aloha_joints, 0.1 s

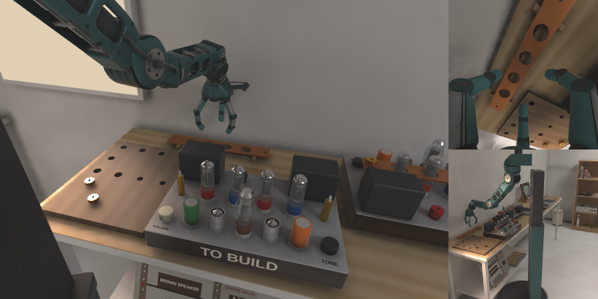R joints 40 38 51 11 -50 162, 527 -355 108, 0 0 -100, -90 44 0, 84, tips 0 -50 152, 44 25 153, -44 25 153. Torso joints 788. Base. Camera -251 -203 497, 83 -19 -52, -21 -98 2
[0.700, 0.670, 0.889, 0.200, -0.880, 2.825, 0.57, 0.000, -0.050, 0.152, 0.044, 0.025, 0.153, -0.044, 0.025, 0.153, 0.788, 0.000, 0.000, 0.000]

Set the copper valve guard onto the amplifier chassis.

[0.700, 0.667, 0.913, 0.196, -0.900, 2.831, 0.57, 0.000, -0.051, 0.152, 0.044, 0.025, 0.153, -0.044, 0.025, 0.153, 0.764, 0.000, 0.000, 0.000]
